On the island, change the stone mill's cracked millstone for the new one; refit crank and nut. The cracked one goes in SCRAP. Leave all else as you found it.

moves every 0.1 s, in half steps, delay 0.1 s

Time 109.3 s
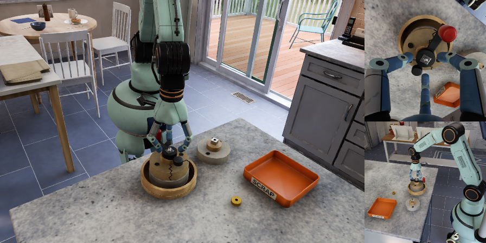C533 R495622405500600500582500558052t500466646i529517646m471517646e480513477

R500526500
R500516502
hold
R500500500
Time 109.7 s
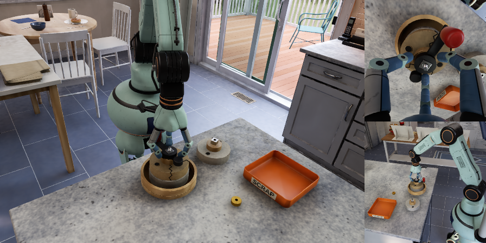C533 R495627405500600500582500558052t500466646i529517646m471517646e480514474

Rt500504500i496498500m504498500
hold
Rt500504500i496498500m504498500
Rt500504500i496497500m504498500
Rt500504500i496497500m504498500
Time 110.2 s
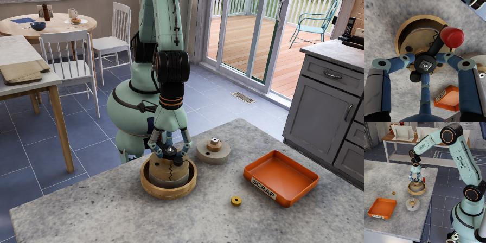C533 R495627405500600500582500558044t500470646i526515646m474515646e480514474

Rt500504500i496497500m504498500
Rt500502500i497498499m503498499
Rt500507497i490494496m509494496
Rt500512495i484491492m515491493
Rt500513495i483490492m516490493
Ri484490493
Rm515491493
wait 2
R500490500
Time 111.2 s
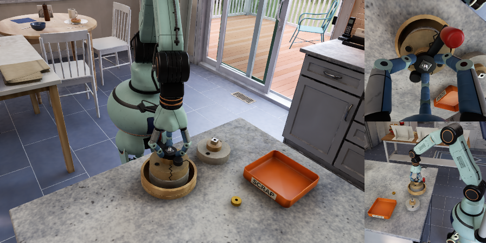C533 R495627405500600500582500558038t500473646i523514646m477513646e480514474

R500480500
R500474500
R500472500
R500462500
